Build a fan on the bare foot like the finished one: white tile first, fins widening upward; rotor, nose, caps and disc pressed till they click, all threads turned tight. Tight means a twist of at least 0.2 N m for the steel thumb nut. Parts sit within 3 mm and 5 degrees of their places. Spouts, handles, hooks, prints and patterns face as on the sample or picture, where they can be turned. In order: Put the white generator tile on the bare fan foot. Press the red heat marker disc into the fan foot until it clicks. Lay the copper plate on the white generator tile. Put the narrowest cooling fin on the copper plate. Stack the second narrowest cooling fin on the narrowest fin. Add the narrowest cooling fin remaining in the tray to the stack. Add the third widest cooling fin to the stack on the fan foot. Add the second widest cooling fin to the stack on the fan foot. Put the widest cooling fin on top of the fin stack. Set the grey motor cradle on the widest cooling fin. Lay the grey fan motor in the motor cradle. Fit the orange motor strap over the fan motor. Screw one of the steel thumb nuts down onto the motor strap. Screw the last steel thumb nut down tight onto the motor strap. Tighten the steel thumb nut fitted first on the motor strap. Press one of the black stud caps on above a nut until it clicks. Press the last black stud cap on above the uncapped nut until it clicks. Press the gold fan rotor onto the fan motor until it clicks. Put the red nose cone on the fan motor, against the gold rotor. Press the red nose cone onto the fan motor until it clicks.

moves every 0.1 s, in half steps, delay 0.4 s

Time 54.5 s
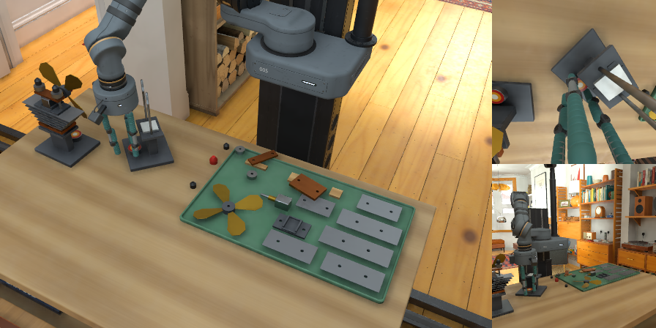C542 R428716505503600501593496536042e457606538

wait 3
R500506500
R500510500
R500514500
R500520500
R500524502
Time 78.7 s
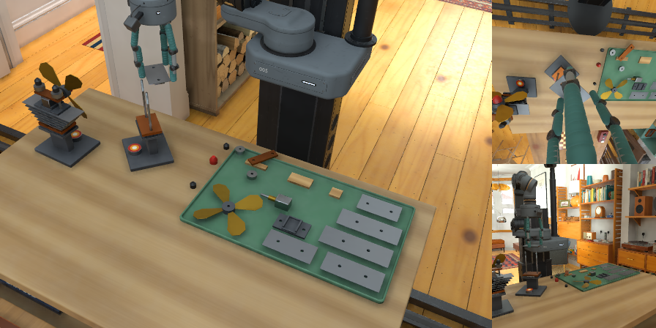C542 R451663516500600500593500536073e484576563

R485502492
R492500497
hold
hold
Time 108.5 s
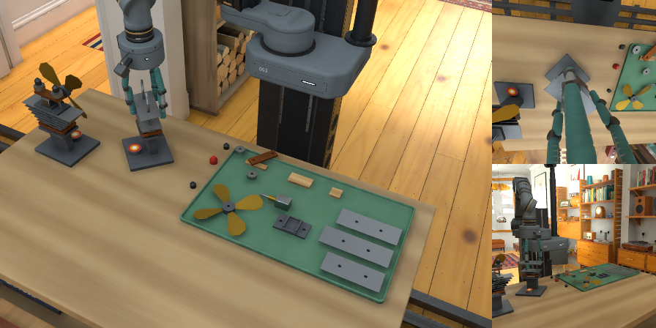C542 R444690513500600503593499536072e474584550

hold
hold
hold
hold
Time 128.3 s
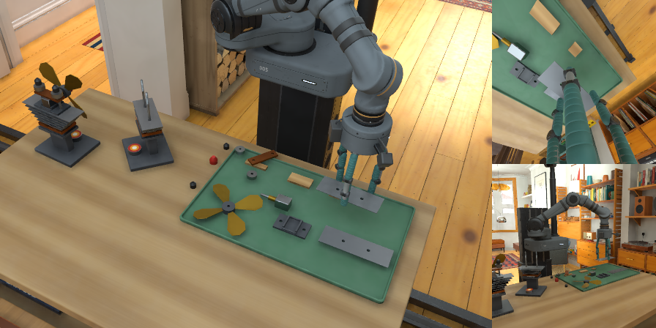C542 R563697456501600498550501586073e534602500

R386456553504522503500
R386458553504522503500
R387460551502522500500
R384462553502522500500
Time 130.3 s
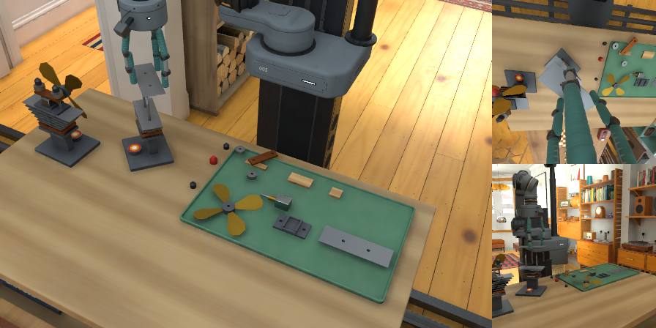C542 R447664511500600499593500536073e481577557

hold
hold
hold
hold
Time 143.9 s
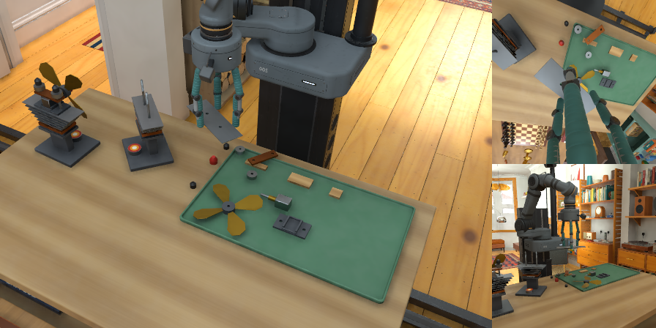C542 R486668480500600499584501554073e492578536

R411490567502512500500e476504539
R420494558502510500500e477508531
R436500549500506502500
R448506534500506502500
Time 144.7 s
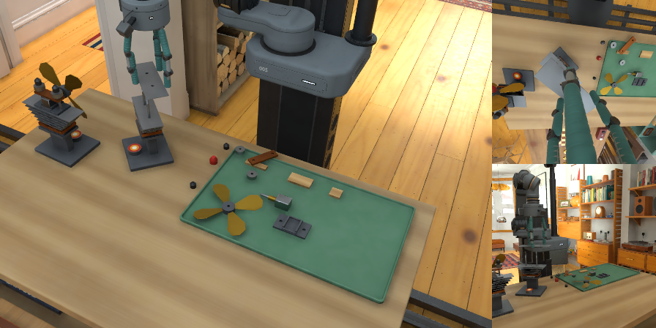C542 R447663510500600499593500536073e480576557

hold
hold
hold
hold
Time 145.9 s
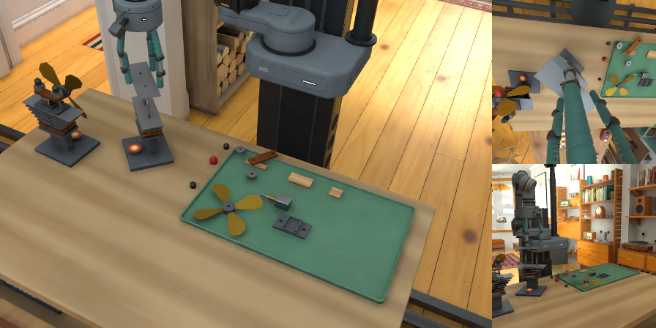C542 R445665512500600500593500536073e479577557

R500510500
R500510500
R500508500
hold
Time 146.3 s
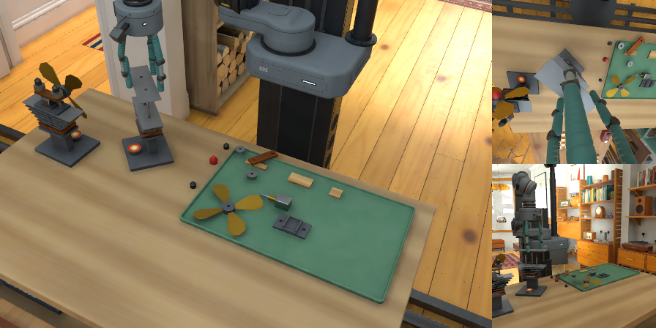C542 R445668511500600500594500535073e479577556

hold
R500510500
R500522500
R500540500
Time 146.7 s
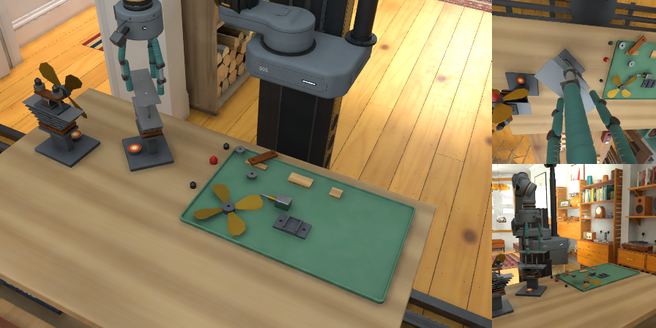C542 R445670511500600500594500535073e479578556

R500552500
R500550500
R502542500
R502530502
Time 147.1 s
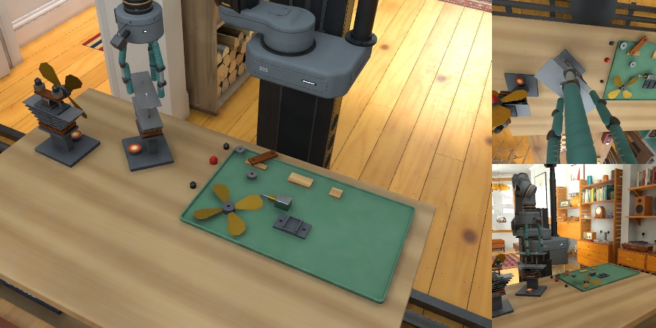C542 R445673511500600500594500535073e478578555

R500518502
R500506500
R500500500500500498510
R500500500500500498508
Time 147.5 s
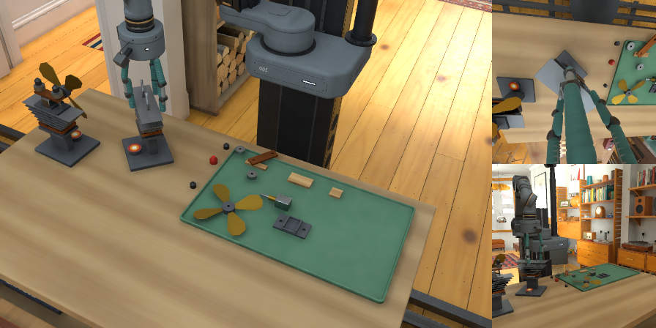C542 R445683511500600500594500535073e476581552

hold
hold
hold
hold
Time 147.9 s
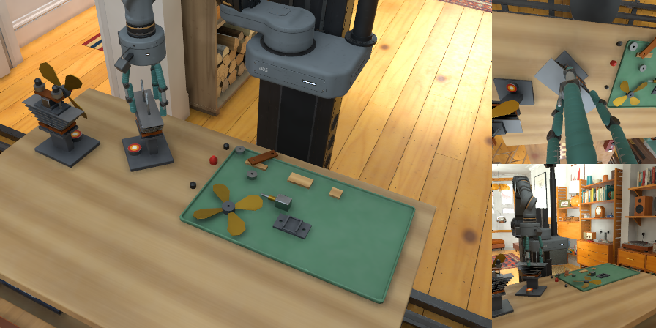C542 R445686512501600500594499535076e475582552

R500484500
R500462498500496500500
R505432497500478500500
R513406492500458500500
R530394478500440500500
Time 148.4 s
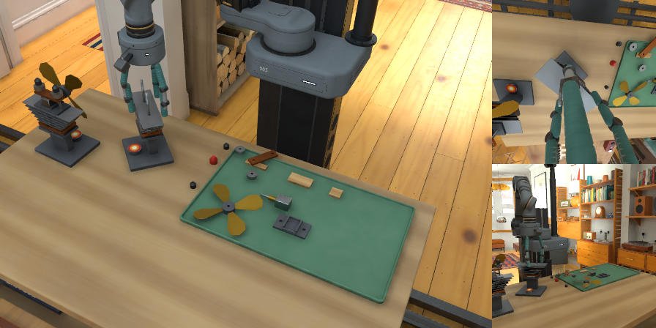C542 R445686512501600500594499535081e475581552

R548400463500426500500
R567428446500416500500
R581460436502412500500
R585490434502410500500
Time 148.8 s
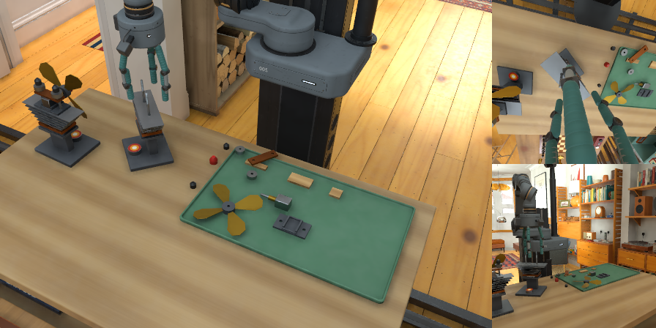C542 R446672511500600499586500550081e479577555

R585510436500410498500
R578524441500410498500
R573530445500412500490e515516456
R571536446498412500500
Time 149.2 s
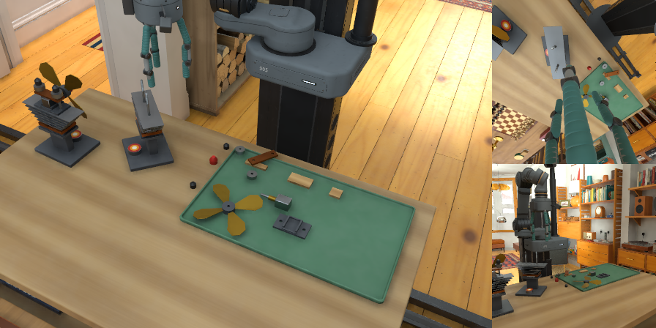C542 R460655500499600499542501591081e485574553

R568540452498412498500
R565542449498412498500
R563546449500412498500
R562548451500412498500
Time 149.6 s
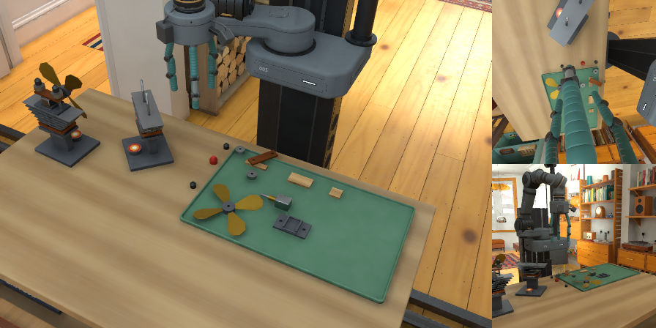C542 R479661485499600501466499594078e490577540

R562548453498412500500
R564552451498412500500
R564556451498412498500
R565562449498412498500
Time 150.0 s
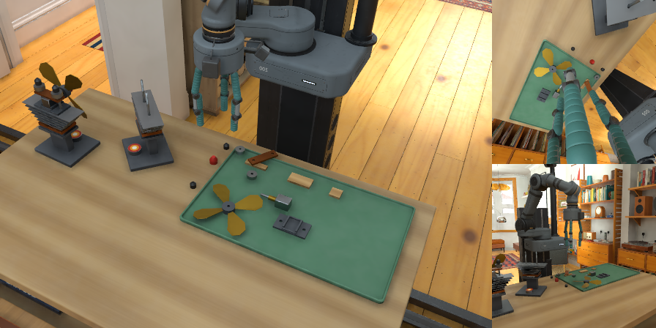C542 R493671473500600501414499551071e495580527

R565564447498412498500
R567570446498412500500e541550433
R569576446498416500500e545556432
R567578448498426500500e545558434
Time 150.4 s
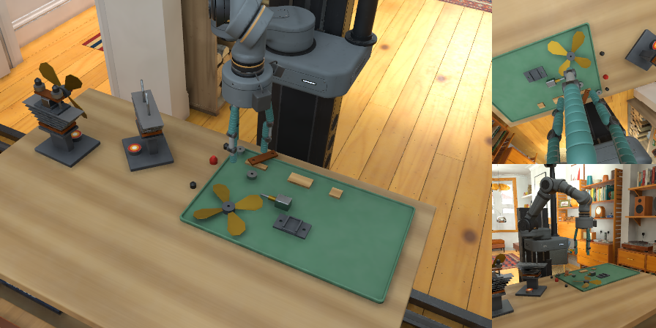C542 R508683462499600501401500485071e502586513

R560576451498438498500
R546568463498454498500
R532556475498470500500
R516538486498486500500
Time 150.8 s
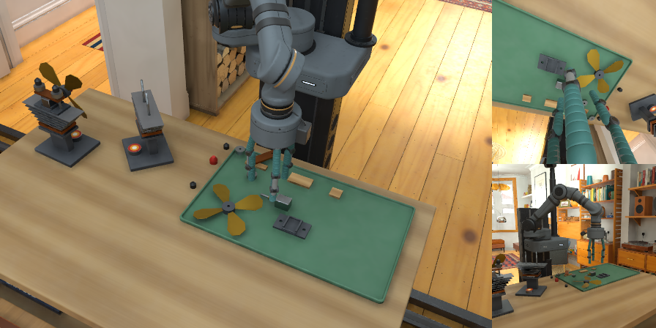C542 R521697452499600501426500433071e509595502

R503524496498496500500
R498512500
hold
hold
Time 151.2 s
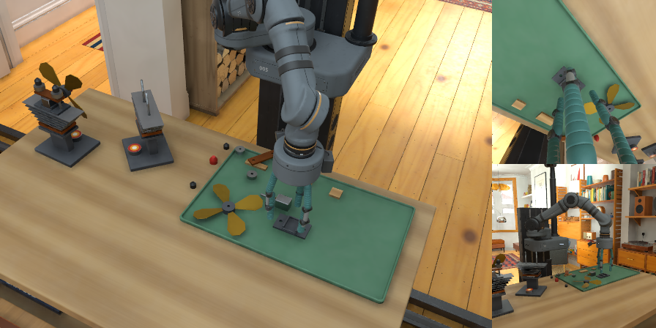C542 R532712443499600501455500410071e517606490

hold
hold
R500502500
R500506498500500498500
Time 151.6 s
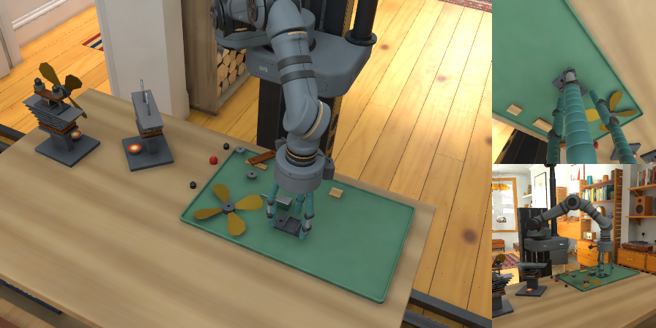C542 R532715443499600500457500410071e518608489

R500510498498498498500
R500510498498498498500
R500510500
R500508498
R500508498
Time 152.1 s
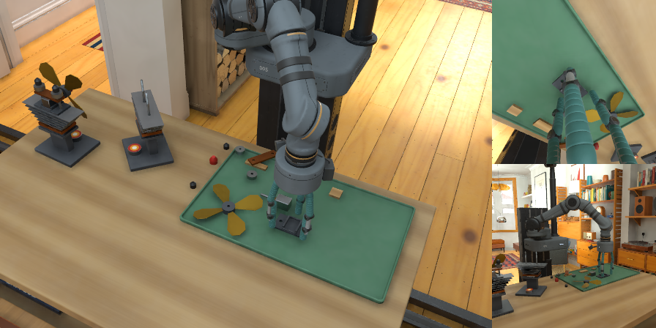C542 R532716443500600500457500410071e518608489

R500508500
hold
hold
hold
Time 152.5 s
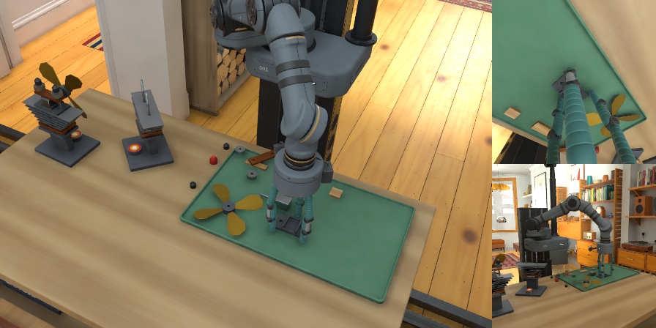C542 R533718442501600499458500409071e518610488

R500500500500500500489
hold
hold
hold
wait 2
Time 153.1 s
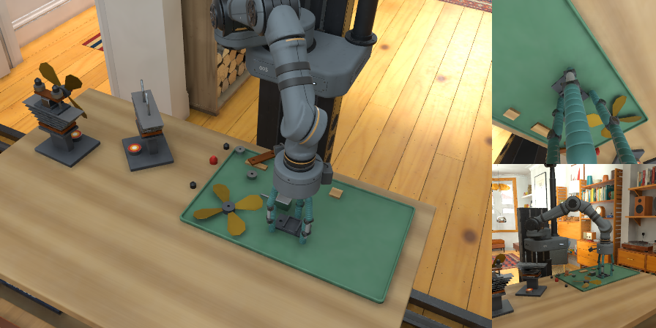C542 R533719442501600499458500409070e518610488

hold
hold
R500484500
R500464500500504500500
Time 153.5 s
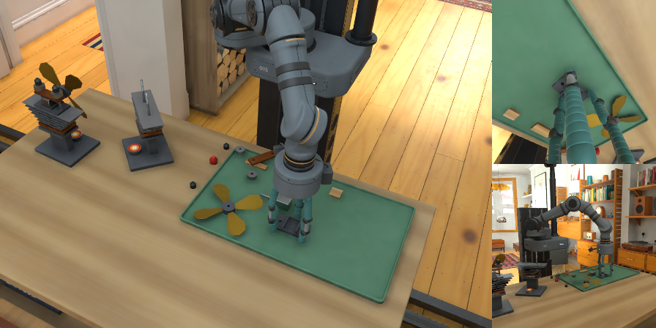C542 R533719442501600499458500409064e518610488

R495434503500518500500
R488410510502538500500
R472396522502558500500
R459396532502574500500e465444555
R447408542502584500500
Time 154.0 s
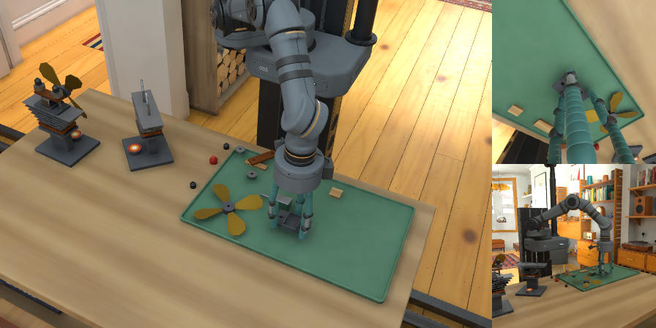C542 R532711443501600499453499412064e517605491

R442424548502588500500
R440438547504588501500
R440448547504588501500
R438456547502586500500
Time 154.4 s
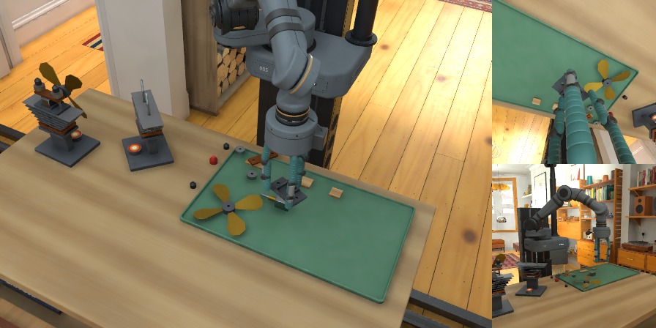C542 R525691448501600499419500441064e512595499

R438460549502586500500
R440464549502588500500
R438470547502588500500
R438472547502588500500
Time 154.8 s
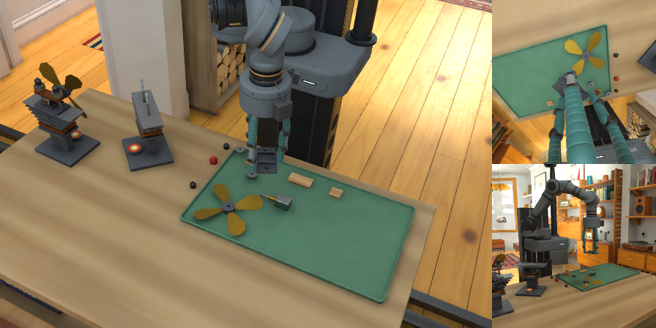C542 R510677460501600499401501513064e501584516

R438474547502588500500e474492549
R438476547502586500500e477494547
R438478549502586500500e477490545
R435482551502586500500e479488545
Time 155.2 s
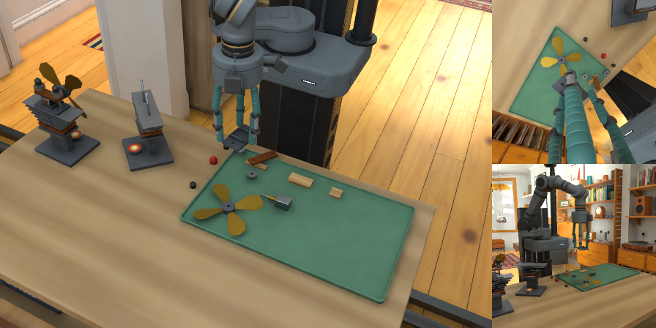C542 R498671469501600499425501566064e496580525

R433484552502586502500e481492546
R431484554502588502500e481496544
R427486555502588500500
R422488559502586500500
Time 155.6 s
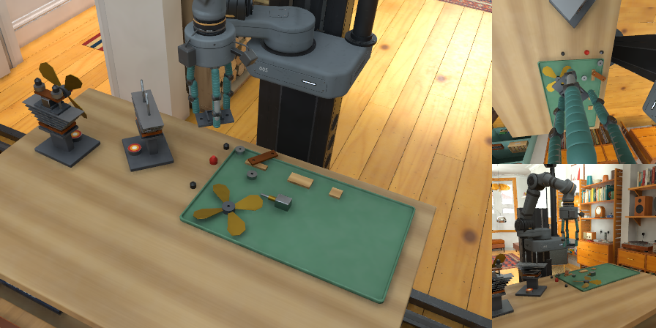C542 R484665480501600499483501598064e491578536

R417492564502584500500
R417496564502576502500
R420500560502568502500
R433508550502550502500
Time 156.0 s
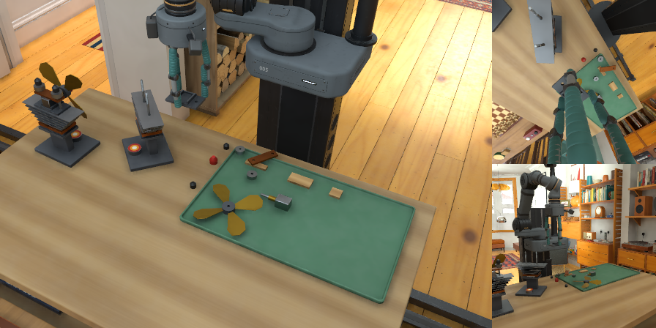C542 R468662493501600499548500588064e487576547

R449512539500534502500
R468514523500522502500
R484514512502512500500
R495510503502504500500
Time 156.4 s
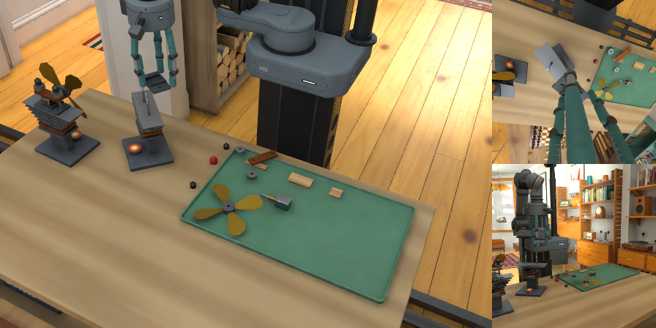C542 R449662508501600500589500546064e481576556

R498502500
R500498500
hold
hold
